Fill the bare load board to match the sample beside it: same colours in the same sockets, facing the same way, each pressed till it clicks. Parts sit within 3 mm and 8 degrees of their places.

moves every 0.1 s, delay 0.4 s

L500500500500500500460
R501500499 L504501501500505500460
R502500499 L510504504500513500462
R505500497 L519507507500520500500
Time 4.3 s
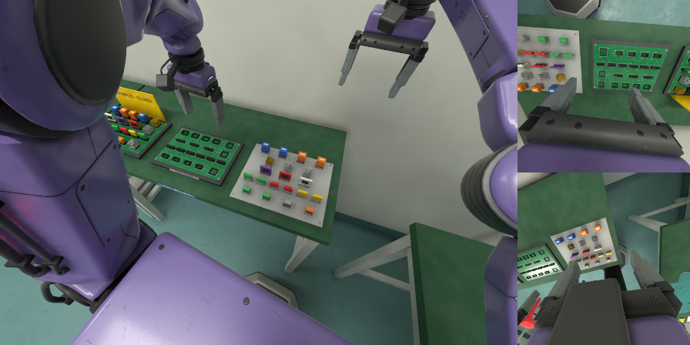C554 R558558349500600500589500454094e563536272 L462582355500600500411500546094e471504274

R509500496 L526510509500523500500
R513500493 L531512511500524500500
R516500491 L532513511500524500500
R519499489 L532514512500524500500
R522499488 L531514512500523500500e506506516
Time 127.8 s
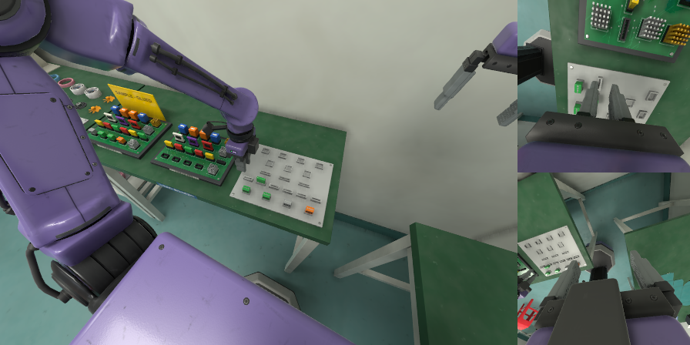C554 R600558327500600500589500454094e600529248 L491620340499600500535500594023e443509301

hold
L500504500
hold
hold
hold
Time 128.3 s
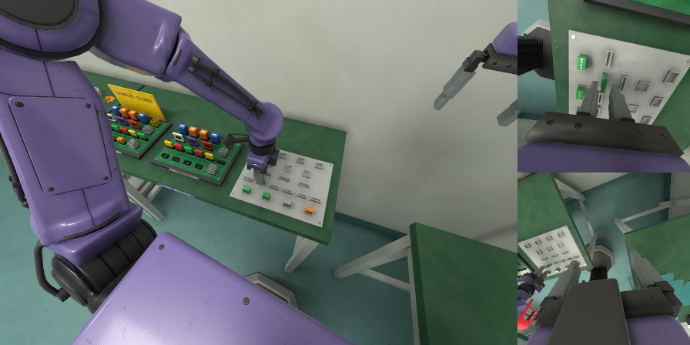C554 R600558327500600500589500454094e600529247 L501625335500600500535501594023e452510302

L500508500
L500516500
L499518500
L500513500
L500506500
hold
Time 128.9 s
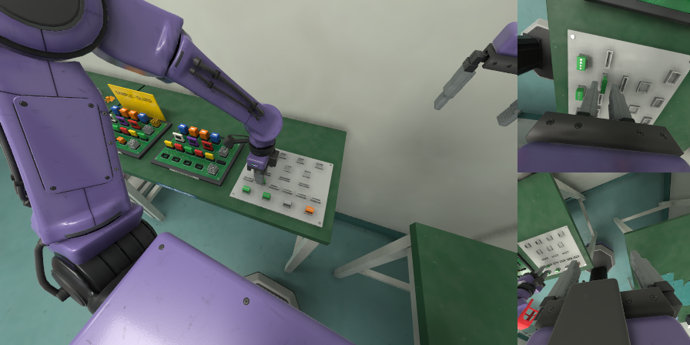C554 R600558327500600500589500454094e601529248 L501626335500600500535500594023e453511303

hold
L499500500501500500477
hold
hold
L500500500
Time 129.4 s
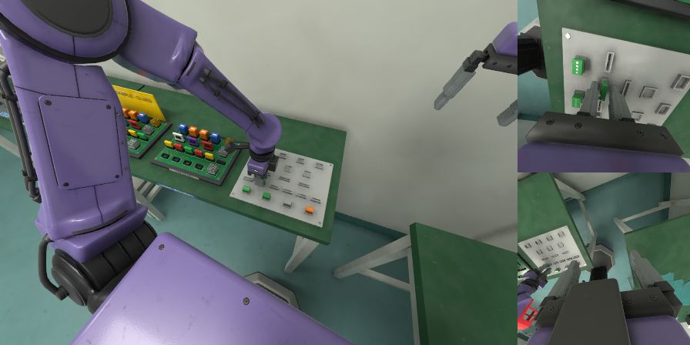C554 R600558327500600500589500454094e600529248 L501630335500600500535500594023e455512305

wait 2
L500495500
L500488500
L500475500
L497466501
L485464508
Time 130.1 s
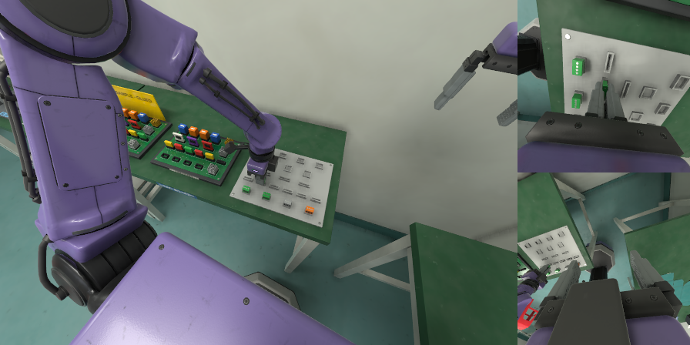C554 R600558327500600500589500454094e600529247 L501630335500600500535500594008e455512304

L470470516
L457482524
L451492528
L449498529
L450500529
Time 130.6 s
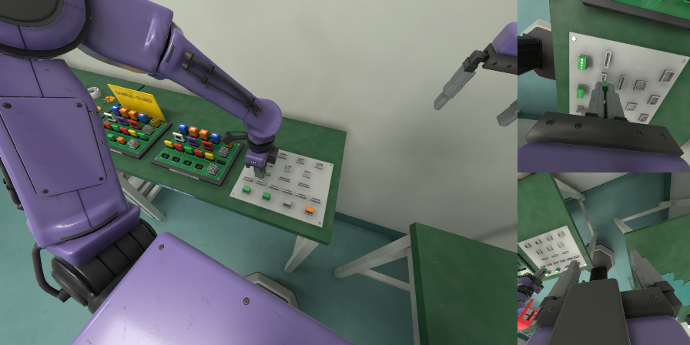C554 R600558327500600500589500454094e600529248 L498619336500600501535499594008e444508299

L451503528
L455508526
L466515519
L478520512
L490520506
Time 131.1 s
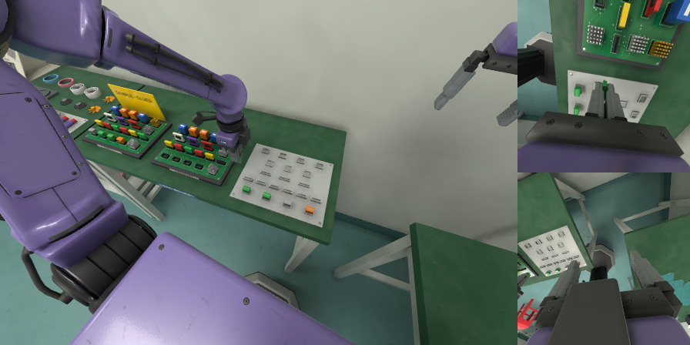C554 R600558327500600500589500454094e600529247 L475615349501600500535500594008e429510299

L496517503
L499510501
hold
hold
hold
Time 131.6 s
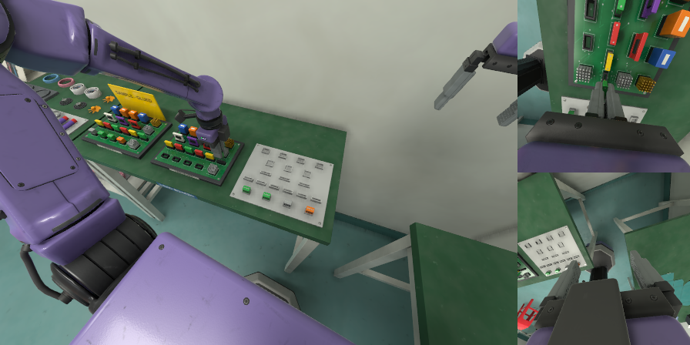C554 R600558327500600500589500454094e601529247 L465622355500600500535500594008e426514303

hold
L501503500
L501508500
L500512500
L500515500e501507510
L500515500
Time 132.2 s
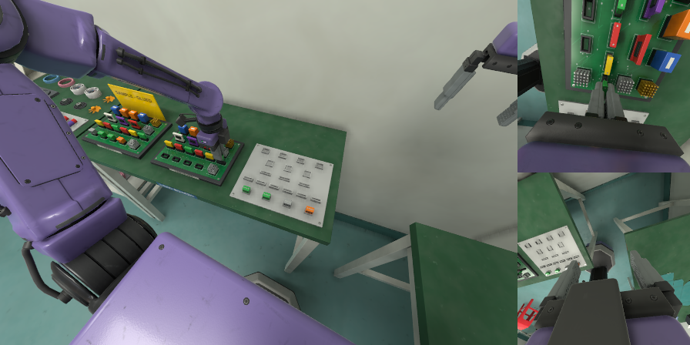C554 R600558327500600500589500454094e600529247 L465624355500600500535500594008e426514304

L500514500
L500512500
hold
hold
hold
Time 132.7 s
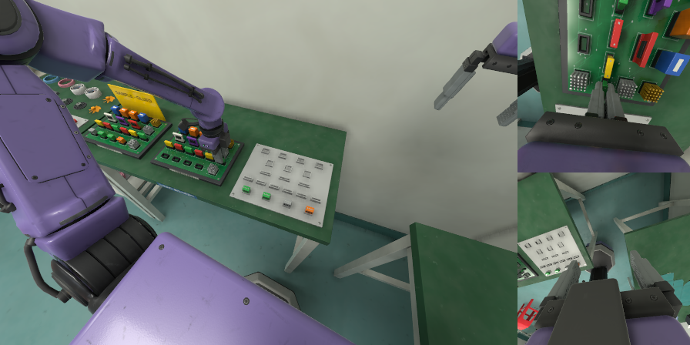C554 R600558327500600500589500454094e601530248 L465628355500600501535499594008e427516307

hold
L500506500
L500501499498499500510
L500499499
hold
hold
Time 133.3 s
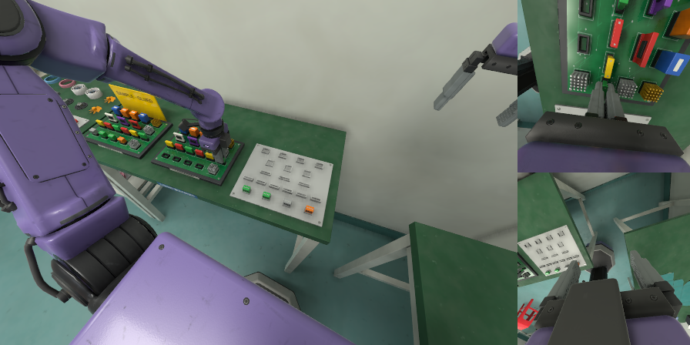C554 R600558327500600500589500454094e601530248 L465628356500600501535499594008e427516308

L501497499
L503489498
L508481495
L519477487
L531481477500500500511
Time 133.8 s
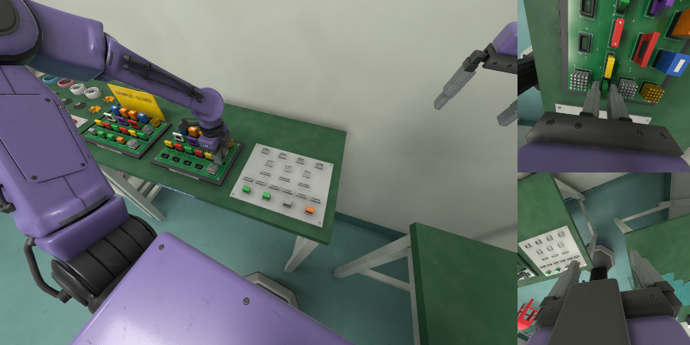C554 R600558327500600500589500454094e600529248 L465628355500600500534500594018e427516307

L541489470
L547496466
L550500464
L550500464
L550500463
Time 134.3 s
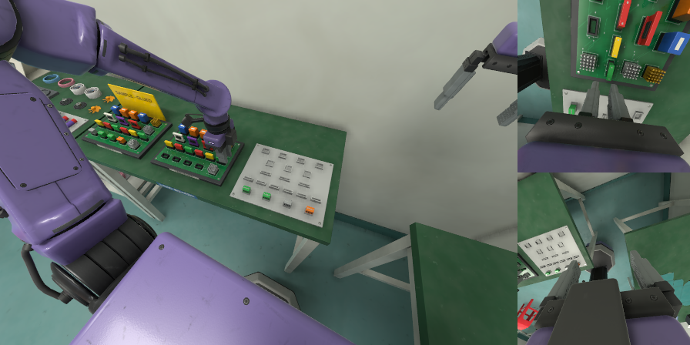C554 R600558327500600500589500454094e601529248 L475620348500600500534500594029e431511301

L550500463
L551501463
L551501464
L549502465
L546504467
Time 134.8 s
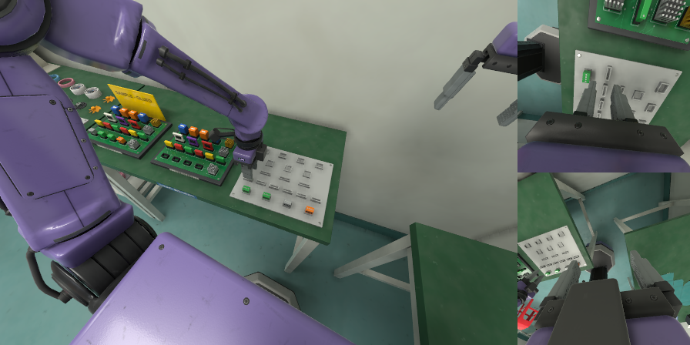C554 R600558327500600500589500454094e600529248 L497620333500600500534500594029e446508298

L537509473
L528514481
L515516489
L507515496
L501509499
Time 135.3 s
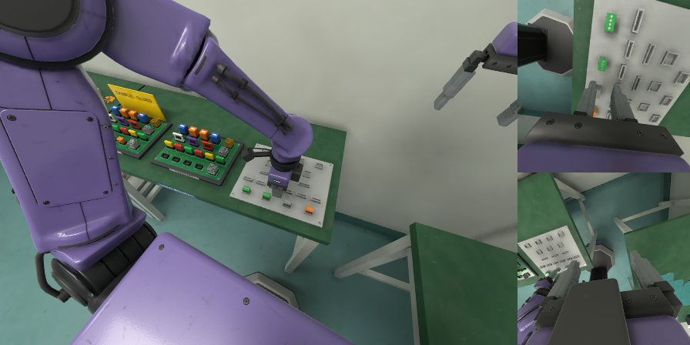C554 R600558327500600500589500454094e600529248 L518622317500600500534500594029e462508294

hold
hold
L500500500
hold
L500501500
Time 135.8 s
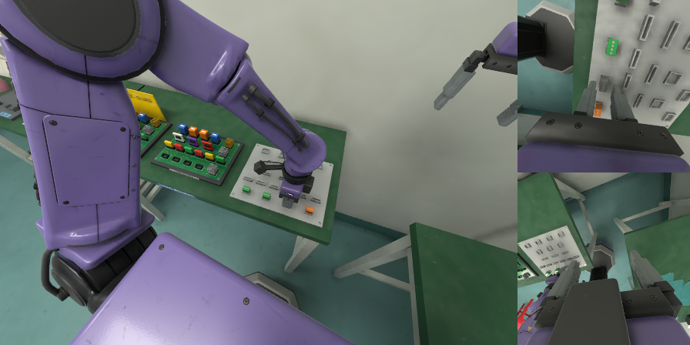C554 R600558327500600500589500454094e600529247 L521627315500600500534500594029e468510295

L500507500
L500513500
L500515500
L500511500
hold
L500502500501501500500
hold
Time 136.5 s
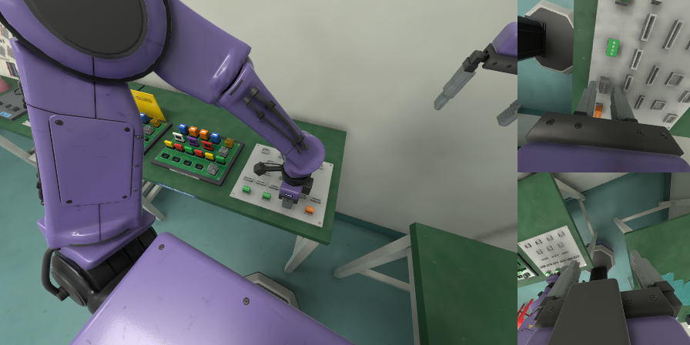C554 R600558327500600500589500454094e601529248 L521629315500600500534500594029e470511296

L500500500500500500471
L500499500500500500500
hold
hold
hold
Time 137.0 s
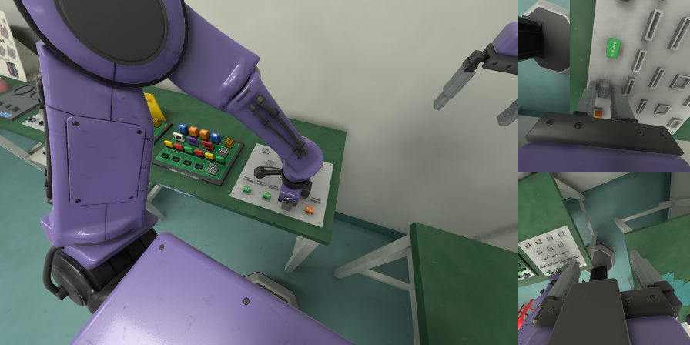C554 R600558327500600500589500454094e601529248 L521632315500600500535500594028e471512297

hold
L500492500
L499482500
L496468502
L489460504
L473465512
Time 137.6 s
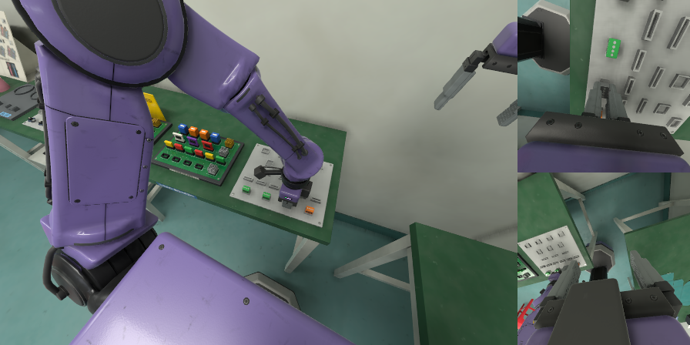C554 R600558327500600500589500454094e600529247 L521631315500600500535500594014e471511296

L456477519
L444490524
L440497526
L439500526
L440501526e455504502
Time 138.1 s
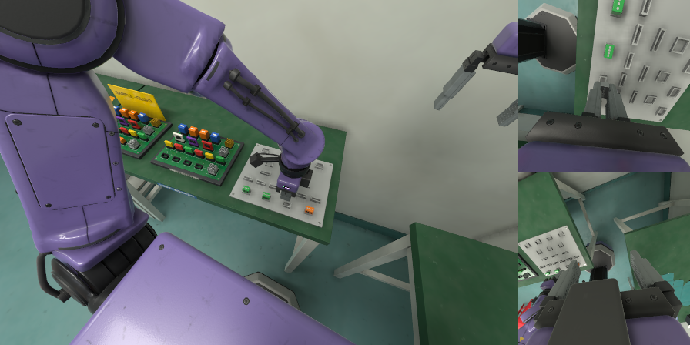C554 R600558327500600500589500454094e600530248 L515618318501600501535499594014e456506293

L446500523e444513510
L452500520e424532524
L457500518500500501500e406559534
L459501518e400586535
L460502519e409607527
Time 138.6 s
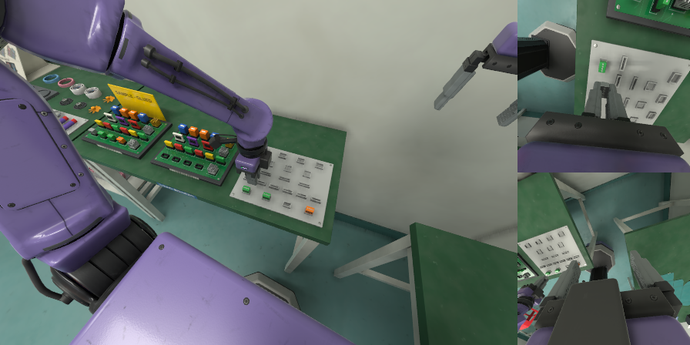C554 R600558327500600500589500454094e600530248 L488616330501600500535500594014e434507294

L461502519e427618516
L459501520
L455500521
L450501523e482604485
L445502525e490573478
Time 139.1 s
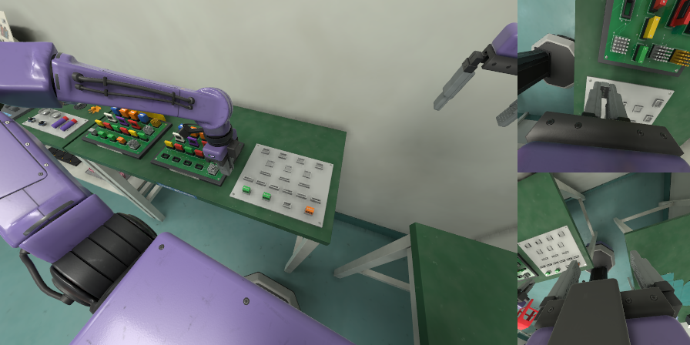C554 R600558327500600500589500454094e601530247 L472616336502600499535500594014e394543306

L440502526e491542474
L438501526e491523474
L438500526e492511478
L438501526e492505480
L440502526
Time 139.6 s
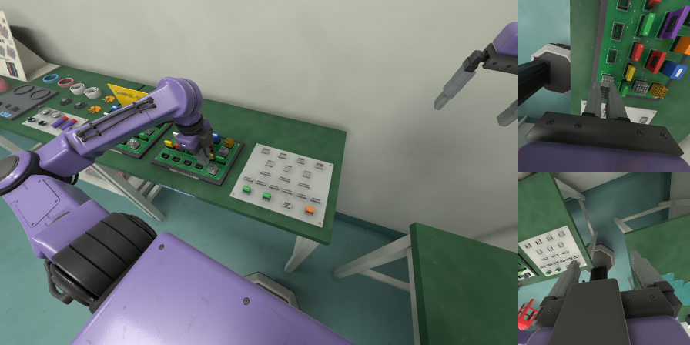C554 R600558327500600500589500454094e601530247 L451616346502600500535500594014e384586299

L443505525
L452511521e498505492
L466519515
L481523508
L492521503
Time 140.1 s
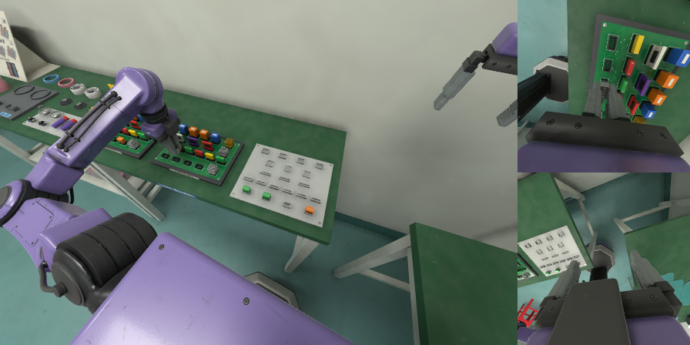C554 R600558327500600500589500454094e601530247 L423617358501600500535500594014e381590291

L498515501
L500508500
L500503500
hold
hold
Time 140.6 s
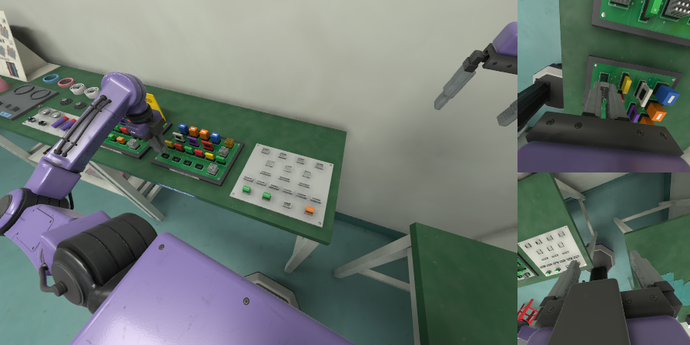C554 R600558327500600500589500454094e601529247 L413624362500600500535500594014e381594289

L500503500
L500507500
L500511499
L500512500
L500513500
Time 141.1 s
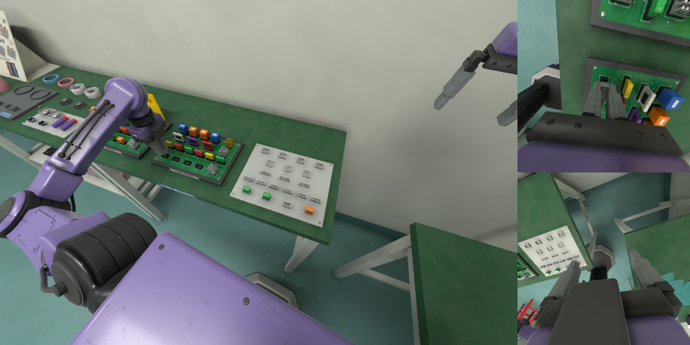C554 R600558327500600500589500454094e600529247 L413626362500600500535500594014e381594289

L500512500
L500513500
L500513500499500500500
L500512500
hold
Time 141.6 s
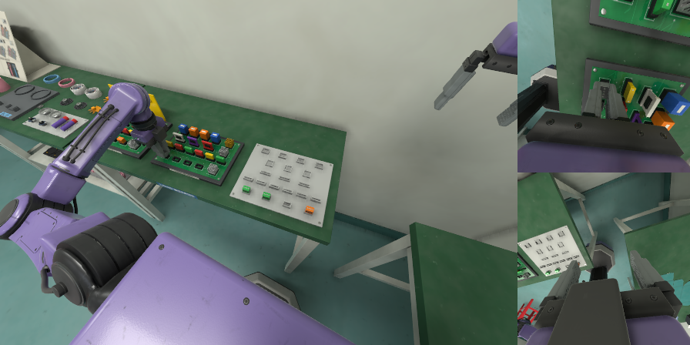C554 R600558327500600500589500454094e600530248 L413629363500600501535499594014e381596289

hold
L500506500
L500501500499500500510
L500500500
L500498500
hold
L501496499
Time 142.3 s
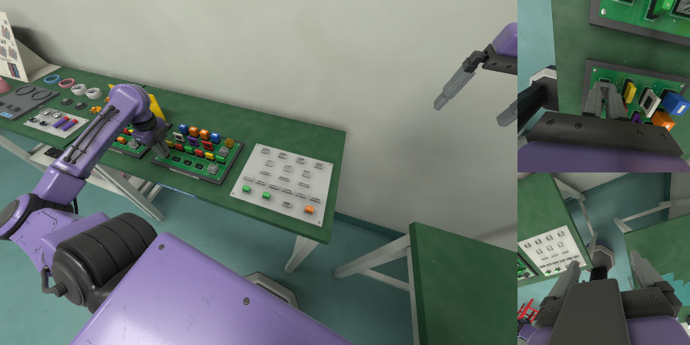C554 R600558327500600500589500454094e600530248 L413629363500600500534500594014e381596289

L502488499
L507478497
L520474491
L535478483500500500505
L549487477e500489508
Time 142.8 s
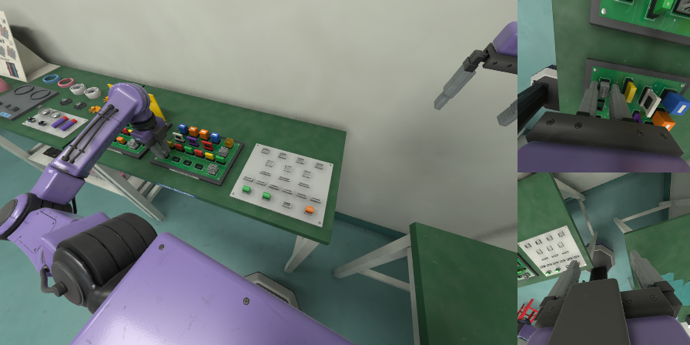C554 R600558327500600500589500454094e600529248 L414628362500600500535500594024e381595288

L556494473
L559499472
L560500471
L560501471
L560500471
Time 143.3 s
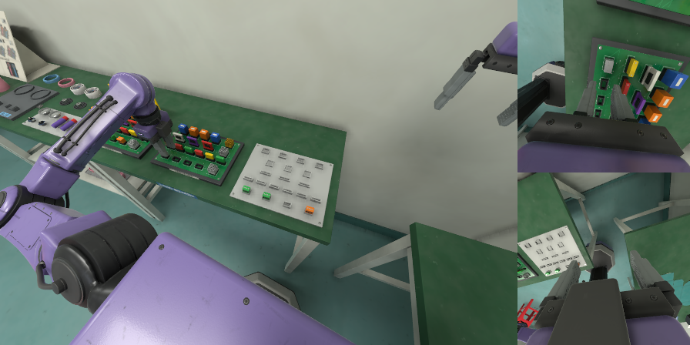C554 R600558327500600500589500454094e600529248 L426620357499600501535500594029e380589291

L560500471
L560500471
L560500471
L560501471
L558502472
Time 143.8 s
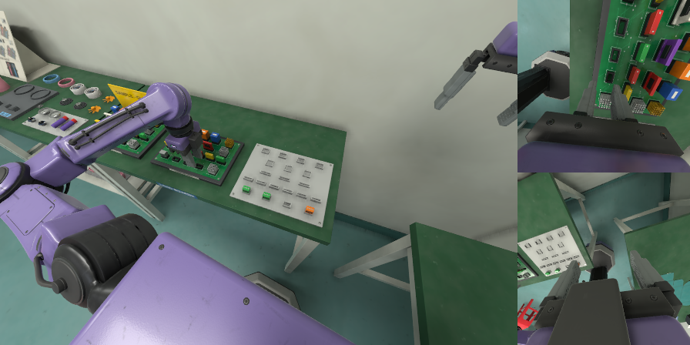C554 R600558327500600500589500454094e600529248 L452620344499600500534500594029e383576301

L555504475
L544509479
L533514485
L519516491
L508514497
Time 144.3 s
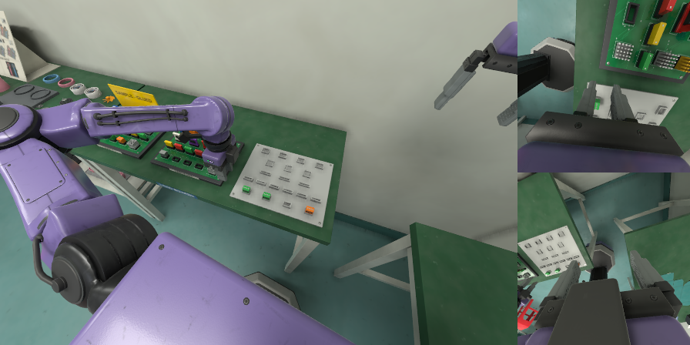C554 R600558327500600500589500454094e600529247 L478620332499600500535500594029e399554317

L502509500
hold
hold
hold
L500507500
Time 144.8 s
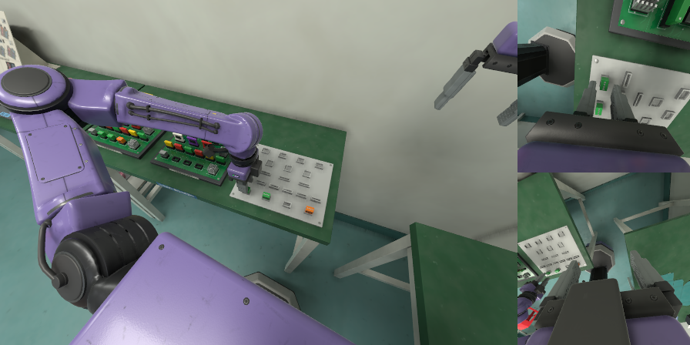C554 R600558327500600500589500454094e600529247 L489626327499600500535500594029e408549322

L500514500
L500516500
L500511501
L500505500
hold
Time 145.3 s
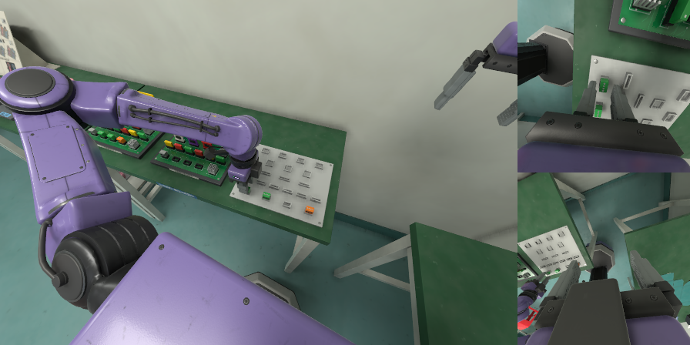C554 R600558327500600500589500454094e600529248 L489628327500600500534500594029e409550323

hold
L500500500500500500471
hold
hold
hold
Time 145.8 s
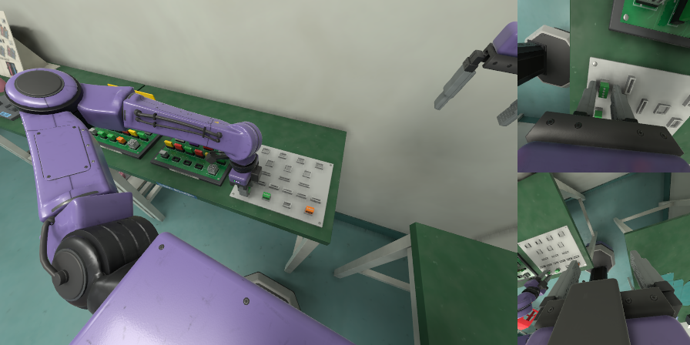C554 R600558327500600500589500454094e600529248 L489631327500600500535500594029e409551324

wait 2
L500491500
L499481500
L496467502
L489461505e480497486
L473466513e468512480
L457477521e456530474
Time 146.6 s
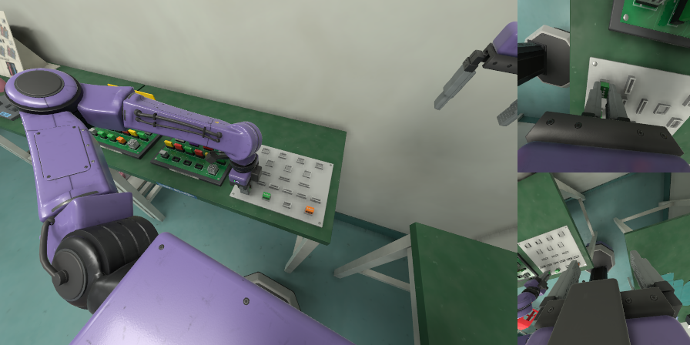C554 R600558327500600500589500454094e600529247 L489629327500600500535500594014e409550323

L445490527
L441497529
L440500529
L441500529
L441500529
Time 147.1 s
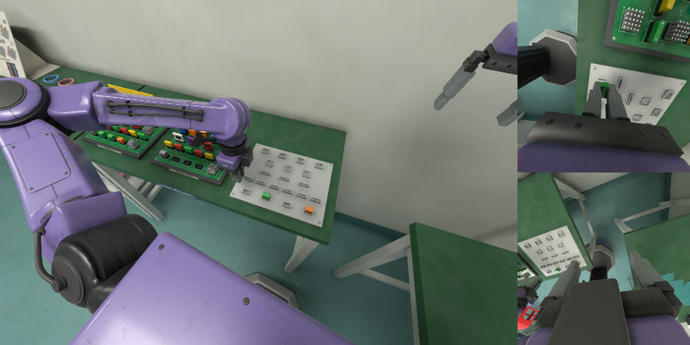C554 R600558327500600500589500454094e600530248 L476616333501600500535500594014e394558313

L440501530
L440501530
L440502529
L443504528
L447508525
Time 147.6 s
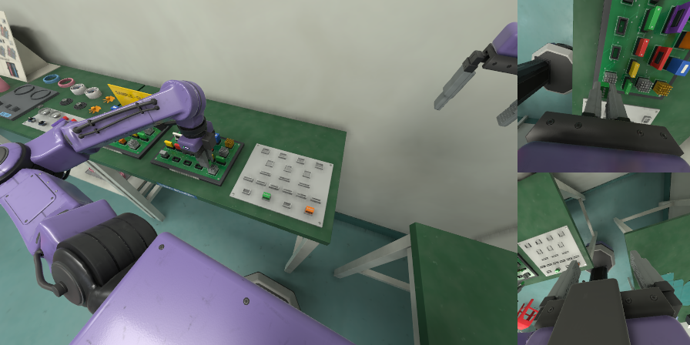C554 R600558327500600500589500454094e601529247 L451616346501600500535500594014e383580299

L461516519
L475522511
L489523505
L496518502
L499511501
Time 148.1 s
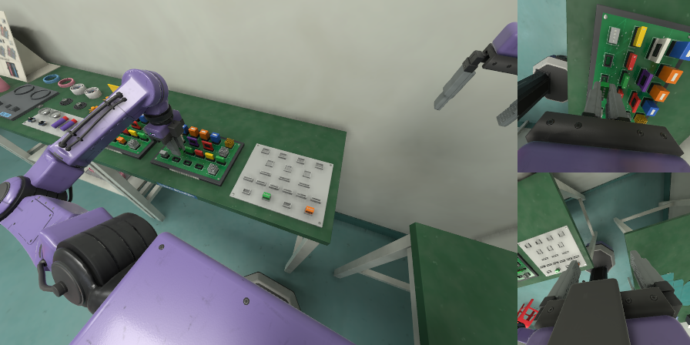C554 R600558327500600500589500454094e601529247 L429618356501600500535500594014e381590292

L500505500
hold
hold
L500503499
L499507499
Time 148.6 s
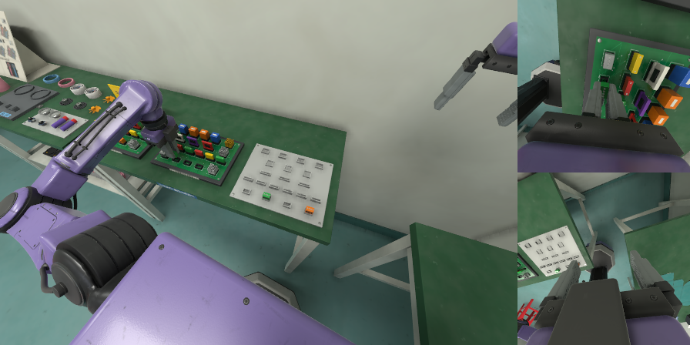C554 R600558327500600500589500454094e601529247 L424626358500600500535500594014e381593290

L499511499
L500512500
L500513500
L500513499
L500513499
hold
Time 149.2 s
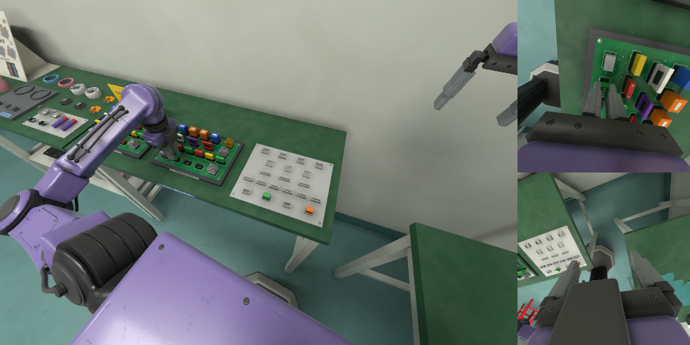C554 R600558327500600500589500454094e601529247 L424629358500600500535500594014e382595289

hold
hold
hold
L500506499
L500501499499500499510
L500499499
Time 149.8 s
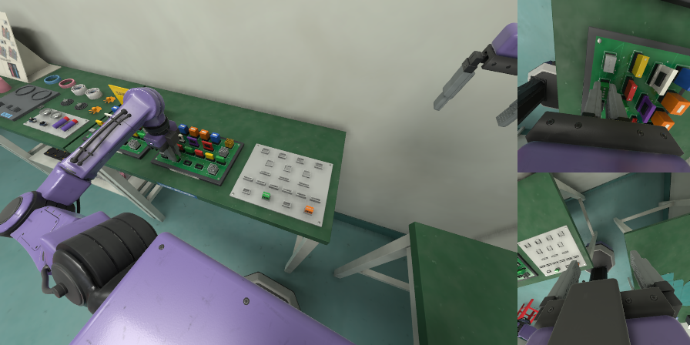C554 R600558327500600500589500454094e600530248 L424629359500600501535499594014e381596290

L500498500
hold
L501497499
L503487499
L508477497
L522474489
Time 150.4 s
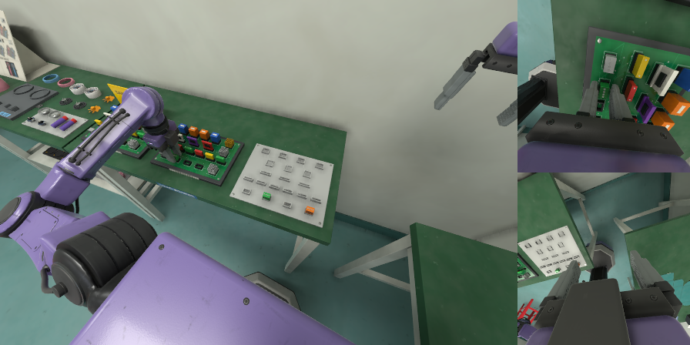C554 R600558327500600500589500454094e601529248 L424629358500600501535499594024e382595289

L538479482500500500505
L552488475
L560495473
L563499470499500500500
L564501470
